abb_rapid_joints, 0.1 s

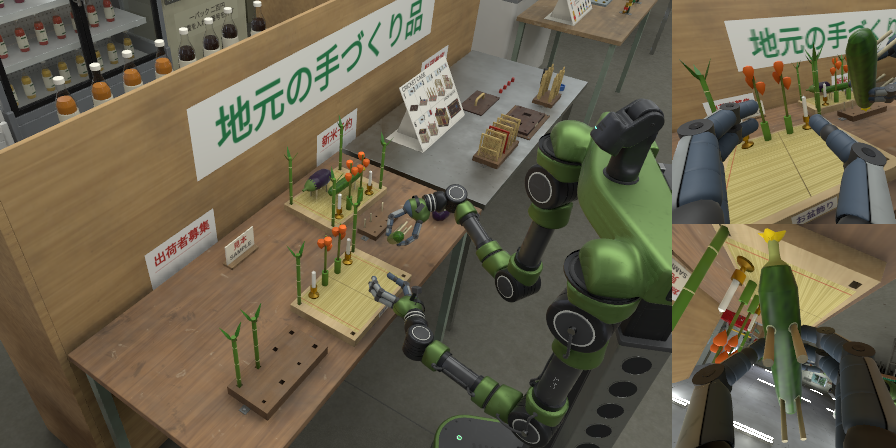R joints 54 -2 112 78 -76 158, 468 -382 150, 52 67 -53, -84 29 -46, 31, tips 0 -24 145, 12 24 147, -12 24 147. L joints -34 -5 98 83 -48 -10, 489 -178 153, 72 -68 15, -63 -73 -26, 56, tips 0 37 146, 12 -36 146, -12 -36 147. Torso joints 593. Base. Camera 465 1050 1372, 10 -76 -64, -99 -16 3
T_ROB_R: MoveAbsJ [53.8,-2.4,111.9,77.8,-76.0,157.7], vmax, fine, tool0;
T_ROB_R: g_MoveTo 30.5;
T_ROB_R: Set_thumb [0.0,-24.0,144.5];
T_ROB_R: Set_index [11.5,23.6,146.5];
T_ROB_R: Set_middle [-11.5,23.7,146.9];
T_ROB_L: MoveAbsJ [-33.8,-4.7,97.8,82.9,-48.2,-10.3], vmax, fine, tool0;
T_ROB_L: g_MoveTo 56.1;
T_ROB_L: Set_thumb [0.0,37.2,145.8];
T_ROB_L: Set_index [11.5,-35.9,146.4];
T_ROB_L: Set_middle [-11.5,-36.1,146.8];
Set_torso [593.3];
Set_base [0.0,0.0,0.0];

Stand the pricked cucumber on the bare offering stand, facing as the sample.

T_ROB_R: MoveAbsJ [53.2,-5.9,107.4,98.6,-74.9,157.3], vmax, fine, tool0;
T_ROB_R: g_MoveTo 15.6;
T_ROB_R: Set_thumb [0.0,-8.3,138.8];
T_ROB_R: Set_index [11.5,9.1,141.8];
T_ROB_R: Set_middle [-11.5,9.2,141.6];
T_ROB_L: MoveAbsJ [-34.5,0.4,91.0,91.2,-65.1,-24.7], vmax, fine, tool0;
T_ROB_L: Set_thumb [0.0,37.4,145.8];
T_ROB_L: Set_index [11.5,-36.0,146.3];
T_ROB_L: Set_middle [-11.5,-36.2,146.7];
Set_base [0.0,0.1,0.0];
